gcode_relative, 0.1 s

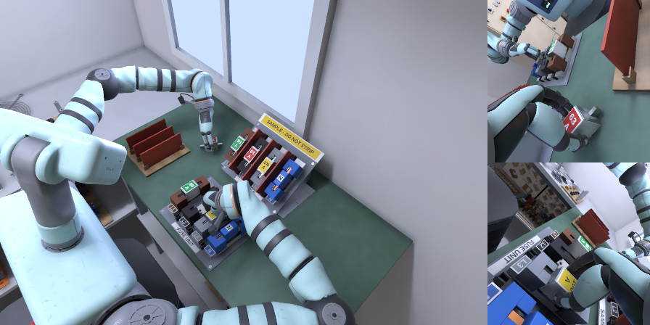R 388 -32 60, 1 1 -100, 4 100 1, 23, tips 11 20 104, 17 55 105, 3 56 104. L 569 219 39, 12 -9 -99, 57 82 0, 43, tips 13 -11 104, 18 -67 105, 3 -67 105. Base. Camera 145 -424 803, 44 49 -76, 74 -67 0

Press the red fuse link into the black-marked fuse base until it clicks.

T1 G91 G1 X0.1 Y-0.4 Z4.0 A0.0 B0.0 C0.0 S8.3
T2 G91 G1 X0.6 Y0.0 Z-0.5 A0.0 B0.0 C0.0 S42.7
